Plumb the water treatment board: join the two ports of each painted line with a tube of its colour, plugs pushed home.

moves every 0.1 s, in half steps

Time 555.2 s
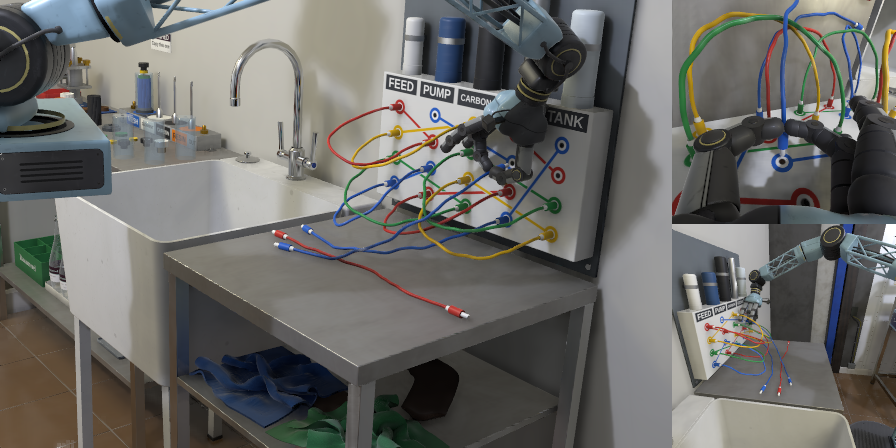C518 R581605650475589538442455568000t500488658i530594677m500510661r470594677e505502569

Rt500514491i500494502m500477485r500494502
Rt500511493m500482489
Ri500499500r500499500
R502498501i500503499r500503499
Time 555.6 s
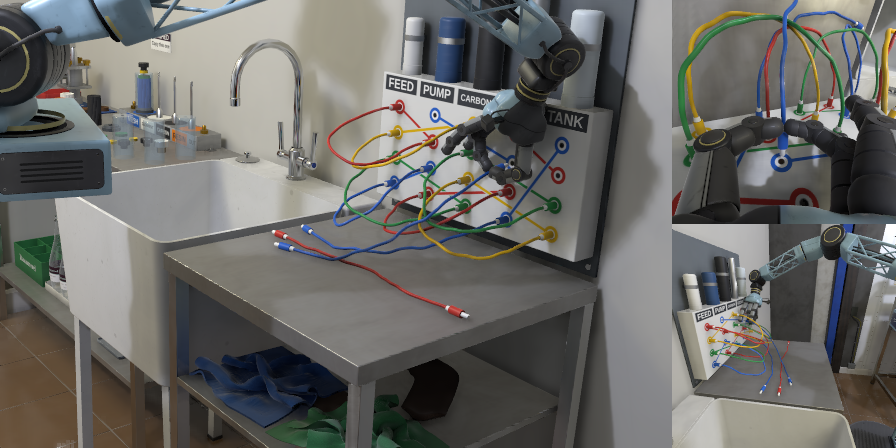C518 R581605650476589538442455568000t500487658i530589678m500510661r470589678e505501569

R508494500
R512492502t500511493i500504499r500504499
R511496505
R508502509
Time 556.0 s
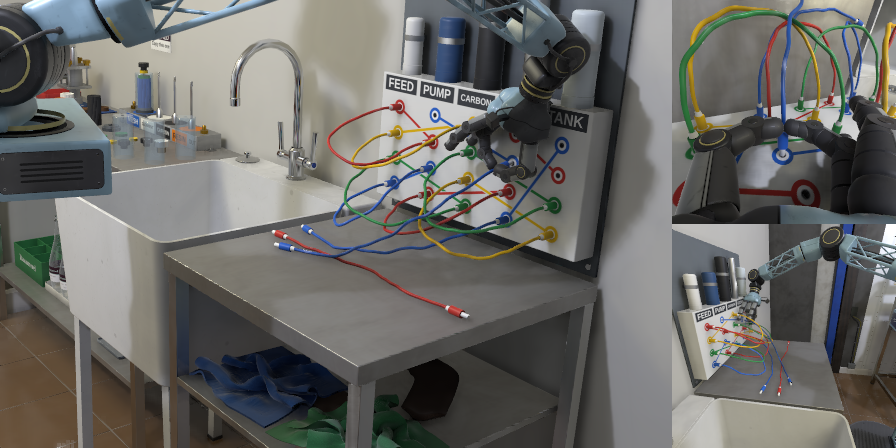C518 R583604650476589538442455568000t500487658i530594677m500510661r470594677e506503570

R505506510
R506502508498500499500
R505494506493500494500
R505486504490500491500
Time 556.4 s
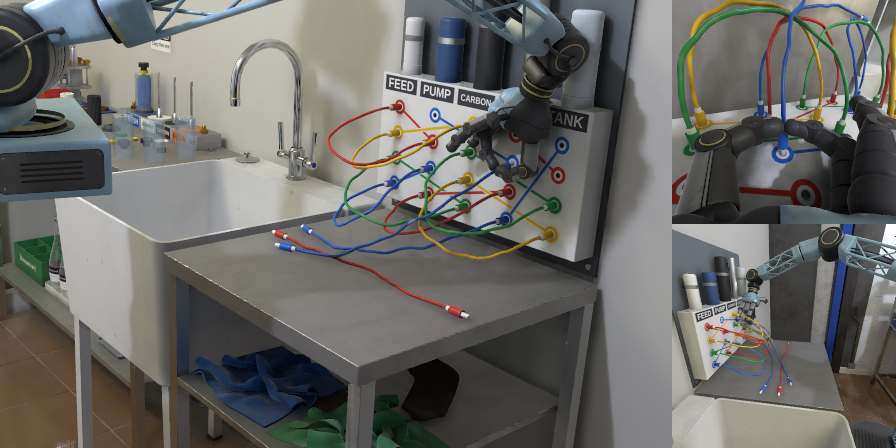C518 R584604652478591536441458569000t500487659i530594677m500510661r470594677e506503573

R506486502492500493500t500513491i500501499m500479486r500501499
R506494502497500497500t500516490m500476484
Rt500518488m500473480
Rt500520486m500470477
